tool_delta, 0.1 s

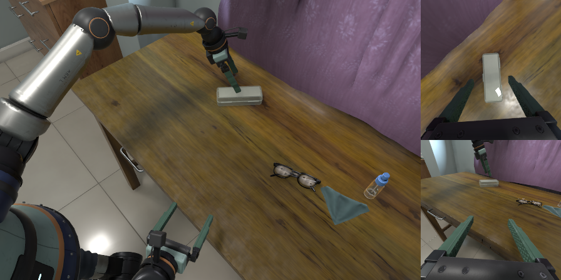R -58 670 280, 33 38 87, 94 -1 -35, 80. L 68 664 732, 41 91 1, 5 -1 -100, 80. Camera 1508, -2 80 59, 100 2 0

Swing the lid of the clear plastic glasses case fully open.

R500500500 L498500500500500500494
